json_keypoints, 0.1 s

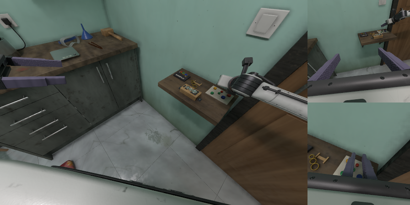R 660 -307 74, 78 -27 -56, -32 -95 1, 22. L 403 401 234, 67 -65 -36, -69 -72 4, 128. Camera 146 14 437, 64 12 -76, 18 -98 0
{"right": {"points": [566.6, -274.5, 141.5, 667.3, -287.3, 74.2, 653.7, -326.9, 74.4]}, "left": {"points": [322.5, 478.9, 276.9, 351.7, 347.0, 236.7, 453.6, 454.2, 231.5]}}

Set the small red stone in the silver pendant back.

{"right": {"points": [569.1, -276.4, 125.8, 670.0, -289.1, 58.8, 656.5, -328.7, 58.9]}, "left": {"points": [322.4, 478.8, 276.9, 351.8, 346.9, 236.7, 453.6, 454.2, 231.5]}}
